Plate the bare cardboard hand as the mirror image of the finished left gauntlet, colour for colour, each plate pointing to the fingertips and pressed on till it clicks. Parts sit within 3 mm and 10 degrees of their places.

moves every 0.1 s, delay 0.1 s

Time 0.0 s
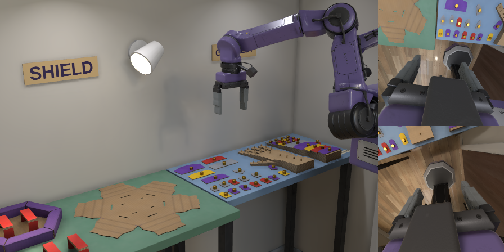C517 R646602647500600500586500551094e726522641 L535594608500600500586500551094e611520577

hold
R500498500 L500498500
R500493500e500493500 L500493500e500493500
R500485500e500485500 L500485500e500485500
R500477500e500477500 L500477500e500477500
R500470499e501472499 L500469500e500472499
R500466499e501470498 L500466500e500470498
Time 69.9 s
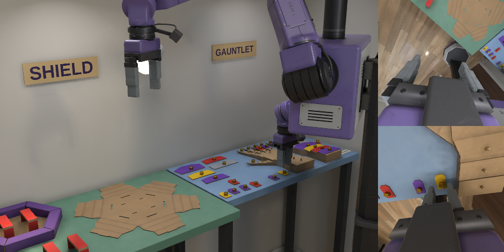C517 R594664658500600500580500561031e665569682 L472559525500600500545500589094e552485539

hold
hold
R500514500
R500527500
R500528499
hold
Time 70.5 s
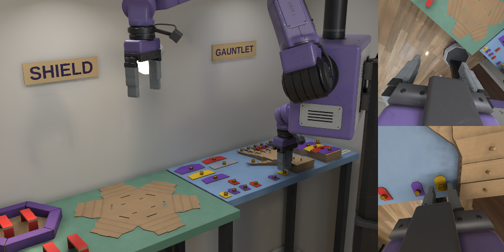C517 R594669658500600500580500561031e665575679 L471559525500600500545500589094e552485539

R500508499
R500503499
hold
R500500500500500500479
hold
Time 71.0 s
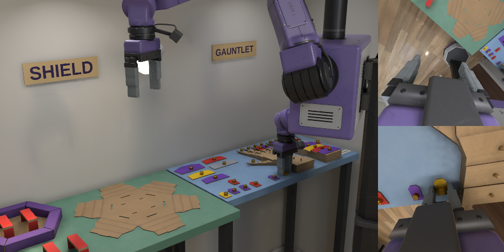C517 R594671658500600500579500561029e666577678 L471559525500600500545500589094e552485539

hold
hold
R500498500
R500487500
R499475503e496473515
R496461513e492458521
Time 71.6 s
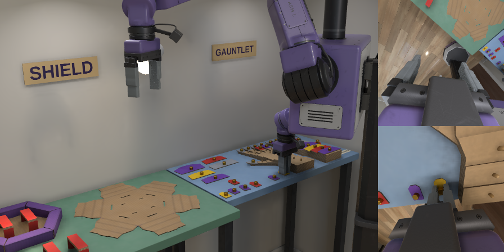C517 R594670658500600500579500561014e665574680 L471559525500600500545500589094e552485539

R491455525e499464513
R487459540
R484468552500499500500
R482480562
R481489566
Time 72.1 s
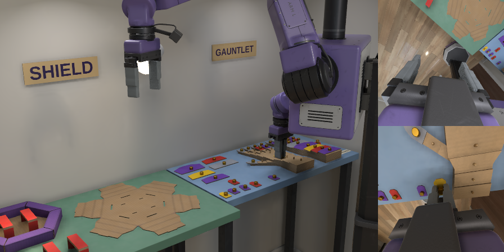C517 R590655670500600500579500561014e665565683 L471559525500600500545500589094e552485539

R480496568
R479498568
R479499568
R480500569e443451525
R480505569501500500500e435456522
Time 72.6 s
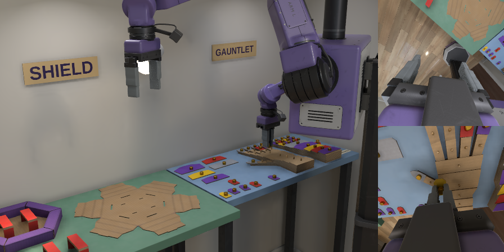C517 R583654693500600499579500561014e655556690 L471559525500600500545500589094e552485539

R480511566e436469516
R482517553
R486521537501499501500
R491517520
R497511509
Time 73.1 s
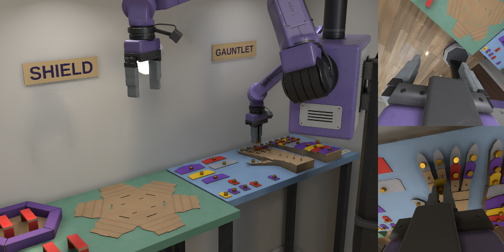C517 R575659717501600500579500561014e629545696 L471559525500600500545500589094e552485539

hold
hold
hold
hold
R501509500
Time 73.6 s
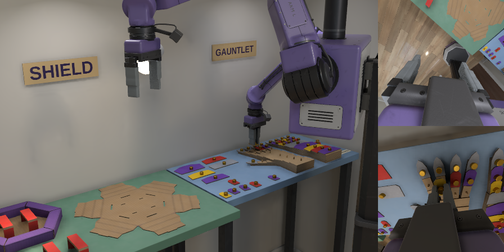C517 R574661719500600500579500562014e628546696 L471559525500600500545500589094e552485539

R501517500
R501521500
R501519500
R500514500
R500511500
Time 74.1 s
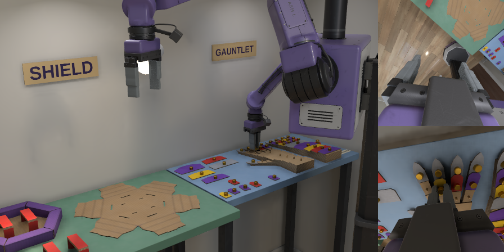C517 R575667719500600500579500562014e624548696 L471559525500600500545500589094e552485539

R500510500
R500510500
R501510500
hold
R501506500
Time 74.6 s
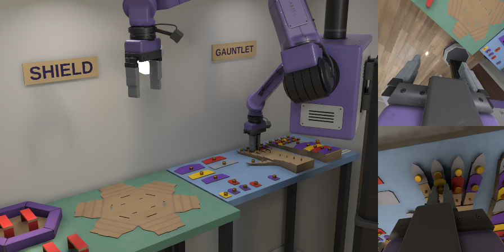C517 R574669719500600501579500562014e622549696 L472559524500600500545500589094e552485539

R501502500
hold
R500501500
hold
hold
hold
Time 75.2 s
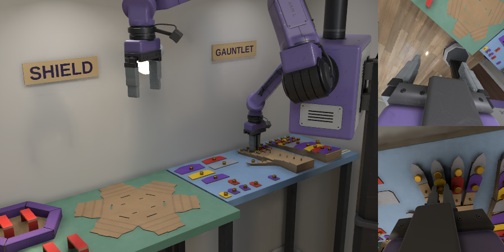C517 R574669719500600500579500562014e622549696 L471559525500600500545500589094e552485539

R500500500
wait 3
R500500500500500500510
R500500500500500500509
hold
hold
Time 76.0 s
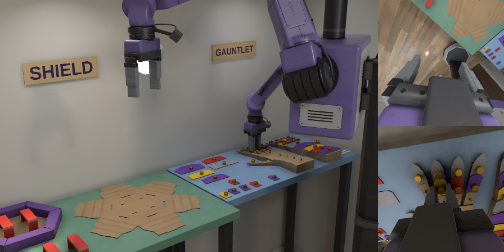C517 R574669719500600500579500562023e623549696 L471559525500600500545500589094e552485539

hold
R500490499
R501478496500500500507
R502466483
R504461465e538483496
R505467446500501500500e541487494
R505477433e536492494
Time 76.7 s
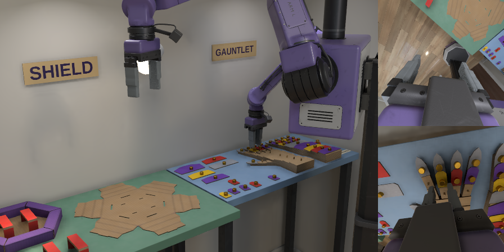C517 R575659713500600500579500562030e633543695 L471559525500600500545500589094e552485539

R505487426500502500500e524497495
R505494423e511496498
R505498423e501497500
R506499422499501499500e492495502
R507501422499501500500
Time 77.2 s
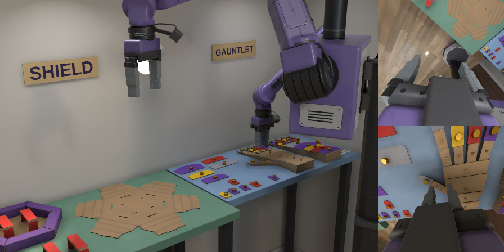C517 R578654685500600501580500560030e638542694 L471558525500600500545500589094e552485539

R506501422499502500500
R506507424
R506514426
R505523439499501500500
R503527455499501500500
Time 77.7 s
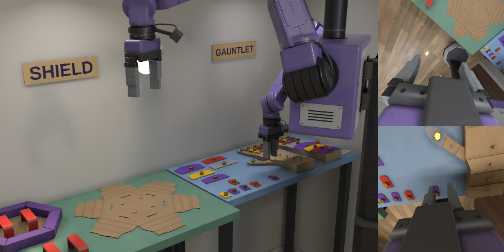C517 R581657656500600501581499559030e622542695 L472559525500600500545500589094e552485539

R501523473
R501515487
R501507495499501501500
hold
hold
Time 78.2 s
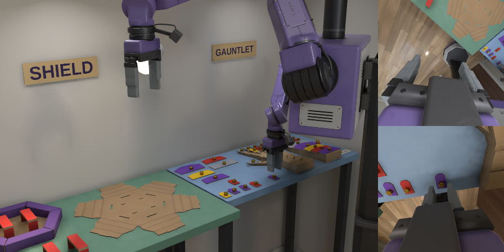C517 R582664647500600500581500558030e614547695 L471559525500600500545500589094e552485539

R500500500
R500501500
R500511500
R500524500
R500527501
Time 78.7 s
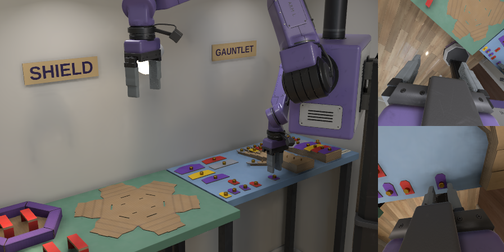C517 R582666647500600500582500558030e612549695 L471559525500600500545500589094e552485539

R500520500
hold
R500503500
hold
R500500500500500500479
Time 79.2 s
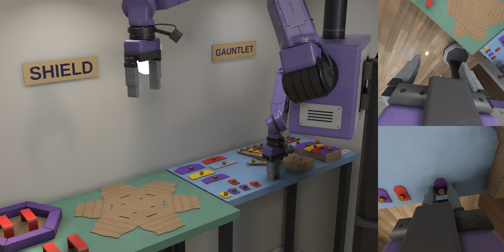C517 R582671647500600500582500558030e610552694 L471559525500600500545500589094e552485539

hold
hold
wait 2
R500490501500500500505
R500478503
R498465515500499500500e529474503
